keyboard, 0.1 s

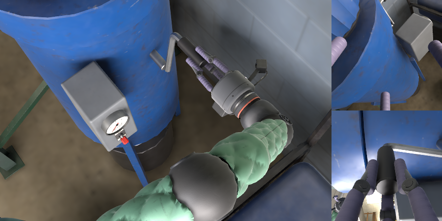R 9 883 505, -63 4 78, 41 86 29, 24. L -475 651 469, 86 50 14, 16 0 -99, 102. Camera 2130, -7 92 39, 100 7 0

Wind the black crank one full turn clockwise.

R> d15 f14 w12 x10
